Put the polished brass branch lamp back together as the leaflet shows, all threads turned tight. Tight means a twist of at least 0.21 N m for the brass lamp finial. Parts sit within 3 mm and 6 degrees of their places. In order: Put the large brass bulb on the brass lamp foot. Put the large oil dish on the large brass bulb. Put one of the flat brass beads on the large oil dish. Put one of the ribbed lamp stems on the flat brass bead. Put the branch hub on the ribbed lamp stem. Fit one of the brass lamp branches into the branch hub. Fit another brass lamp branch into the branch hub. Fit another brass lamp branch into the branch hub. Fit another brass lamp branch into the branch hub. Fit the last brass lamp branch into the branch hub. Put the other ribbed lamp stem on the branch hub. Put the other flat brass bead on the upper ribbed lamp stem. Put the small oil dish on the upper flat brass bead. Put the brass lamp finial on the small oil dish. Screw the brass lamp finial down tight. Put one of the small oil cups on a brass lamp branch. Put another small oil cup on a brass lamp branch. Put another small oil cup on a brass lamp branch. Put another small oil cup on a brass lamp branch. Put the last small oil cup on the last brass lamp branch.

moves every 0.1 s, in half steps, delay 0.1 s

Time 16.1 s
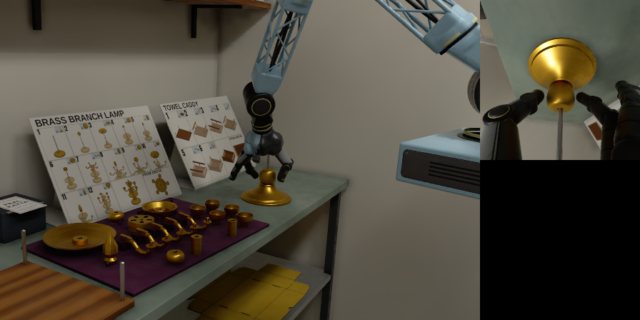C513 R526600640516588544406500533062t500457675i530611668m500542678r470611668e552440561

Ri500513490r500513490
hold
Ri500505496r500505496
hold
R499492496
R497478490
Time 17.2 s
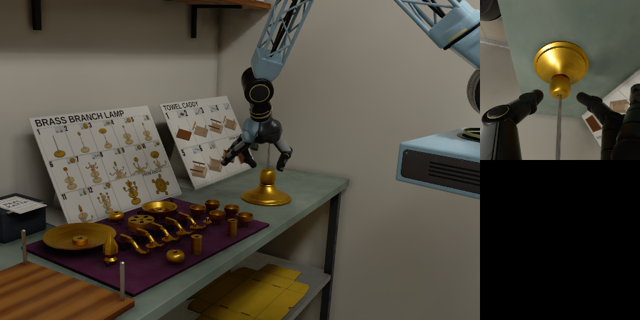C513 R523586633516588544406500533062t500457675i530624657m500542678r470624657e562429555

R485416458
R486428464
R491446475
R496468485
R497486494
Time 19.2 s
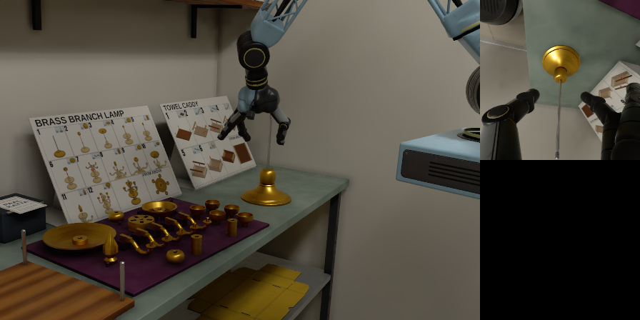C513 R520567623516588544406500533103t500436680i530610668m500562682r470610668e572419550

Rt500474496i500480510r500480510
Rt500487496m500516496
Rt500492497
Rt500495498
R498500498500502502500t500500499i500497501m500498500r500497501
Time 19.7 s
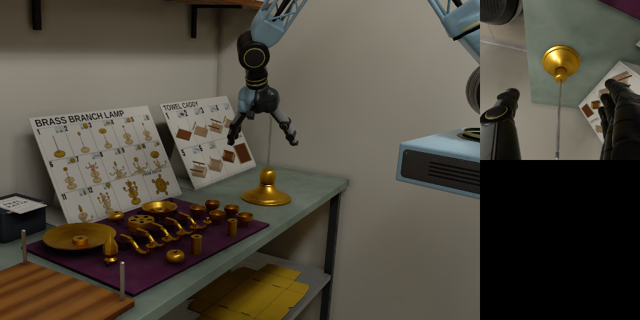C513 R520567623516588544406500533152t500408676i530591678m500590678r470591678e572419550

R488500486500504504500t500505500i500494500m500494500r500494500
R473500471499508506500t500509500i500491500m500491500r500491500
R454500448499512510500t500510500i500490500m500490500r500490500
R438502430498516514500t500510500i500490500m500490500r500490500
R429502419498520518500t500509500i500490500m500490500r500490500
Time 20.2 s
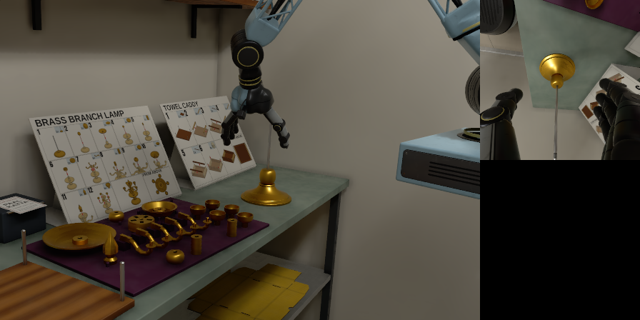C513 R511567614513590542409494541134t500420676i530578678m500577678r470578678e570420546

R424502414498522518500t500507500i500490500m500490500r500490500
R424500412498520518500t500506500i500489500m500490500r500489500
R422500412500520520500t500506499i500489500m500489500r500489500
R424502412502520520500t500507499i500489500m500489500r500489500
R424504414502520518500t500508500i500489500m500489500r500489500
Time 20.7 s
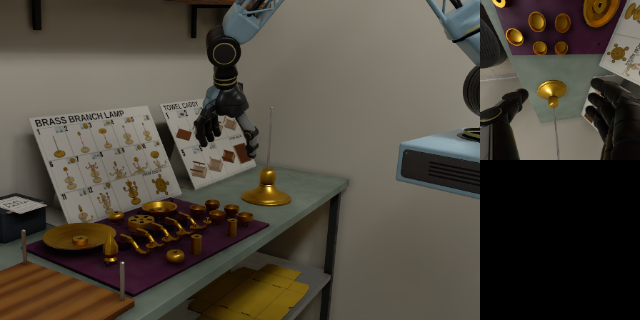C513 R491568592506591540421480558108t500430676i530561678m500561678r470561678e564423535

R422502412502518518500t500509500i500489500m500489500r500489500e477520457
R424502412502518518500t500509500i500488500m500488500r500488500
R424502412504518519500t500510500i500488500m500488500r500488500
R422502414506518519500t500510500i500488500m500488500r500488500
R422502412506518519500t500510500i500488500m500488500r500488500
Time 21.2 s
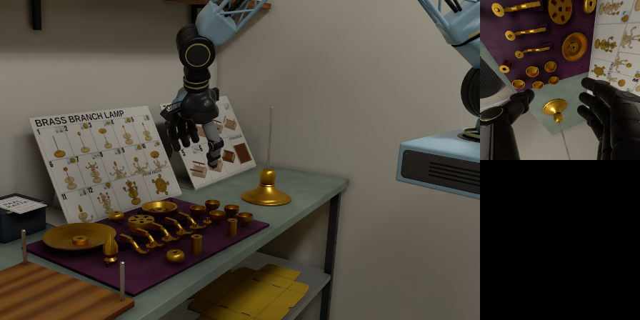C513 R471568569499591542436467569078t500442676i530544678m500543678r470544678e557430522

R424502412506518519500t500510500i500489500m500489500r500489500
R424502412508516519500t500510500i500489500m500489500r500489500
R422504412508516517500t500511500i500495500m500495500r500495500
R422502412510516517500t500512500i500495500m500495500r500495500
R422502412510516517500t500512500i500496500m500496500r500496500
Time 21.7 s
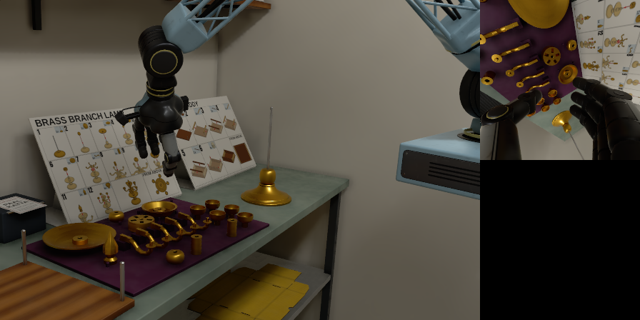C513 R451569547493587548453454575051t500457676i530531678m500531678r470531678e550441504

R422502412510516517500t500512500
R422504412510516515500t500503499
R422504414512516516500t500509498i500494499m500495499r500494499
R424504412512516514500t500503500i500499500m500500499r500499500
R426510414512514514500t500502500i500499500m500499500r500499500
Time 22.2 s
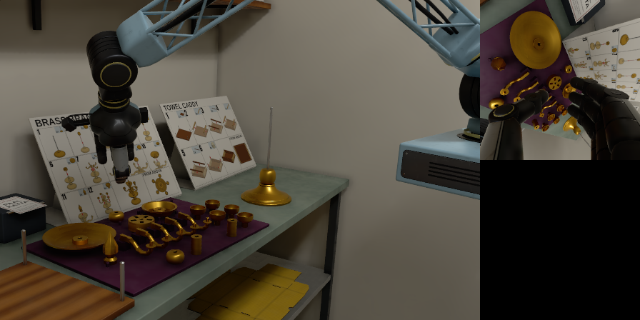C513 R431569525490581558471442576033t500469675i530525678m500525678r470525678e542461488

R429518421512514514500t500502500i500502500m500502500r500502500e458608467
R442538432515514512500t500502500i500502500r500502500e455612486
R454558450513512512500m500501500e451612502
R466578466513510510500e459616505
R480592481509508507500
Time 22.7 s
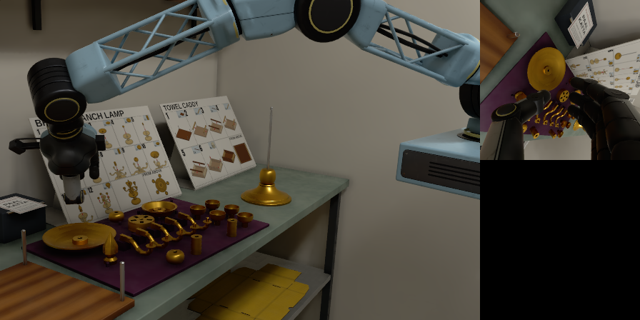C513 R417580509490573567486432572033t500470676i530527678m500527678r470527678e531489484

R493596495507506505500
R500578502503504504500
R502550502
R502522502
hold
